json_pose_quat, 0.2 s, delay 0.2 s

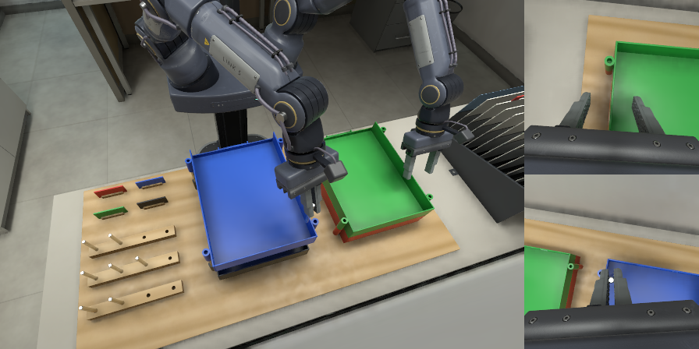R 671 26 249, 41 11 -91, 26 -97 0, 6. L 600 393 126, 42 0 -91, 0 -100 0, 60. Base. Camera 861 -147 749, -50 17 -85, 28 96 3
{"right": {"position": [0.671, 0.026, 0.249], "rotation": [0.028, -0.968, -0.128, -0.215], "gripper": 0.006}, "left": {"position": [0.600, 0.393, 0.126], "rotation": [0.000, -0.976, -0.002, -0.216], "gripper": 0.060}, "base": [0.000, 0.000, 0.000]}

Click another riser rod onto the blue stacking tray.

{"right": {"position": [0.670, 0.053, 0.235], "rotation": [0.033, -0.967, -0.135, -0.213], "gripper": 0.000}}
